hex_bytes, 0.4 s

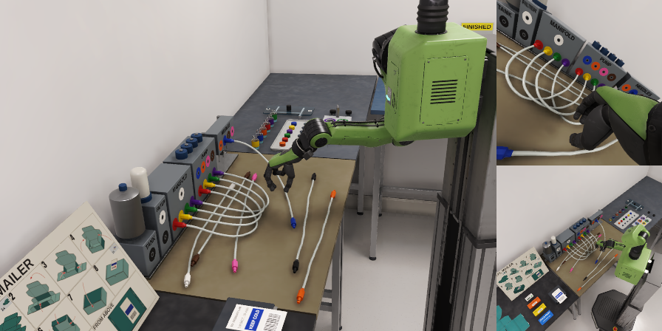R 52 791 1480, -6 100 2, -93 -6 36, 27, tips 15 26 125, 24 68 126, 7 68 125, -10 40 66. Base. Camera 1720, -3 43 90, 100 6 0

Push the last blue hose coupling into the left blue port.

8DC6937C27AC8546ACB8E800800800800800800800800800800800800800800800
